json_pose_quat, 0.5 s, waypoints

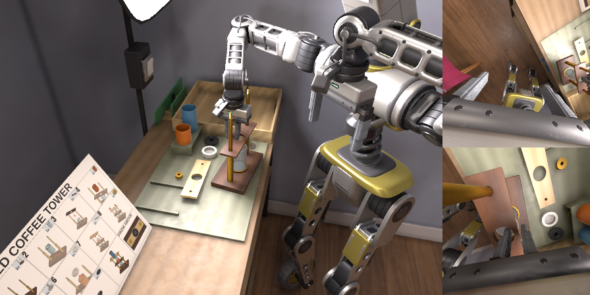R 289 -294 962, 0 -1 -100, 61 -79 1, 20. L 312 138 1247, 0 0 -100, 0 -100 0, 110. Base. Camera 816 555 1664, -40 -69 -60, -87 50 -1
{"right": {"position": [0.289, -0.294, 0.962], "rotation": [0.005, 0.947, 0.321, -0.002], "gripper": 0.020}, "left": {"position": [0.312, 0.138, 1.247], "rotation": [0.000, 1.000, 0.000, 0.000], "gripper": 0.110}, "base": [0.000, 0.000, 0.000]}

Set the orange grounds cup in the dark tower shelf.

{"right": {"position": [0.319, -0.340, 1.084], "rotation": [0.000, 0.947, 0.321, -0.002]}, "left": {"position": [0.313, 0.138, 1.247]}}
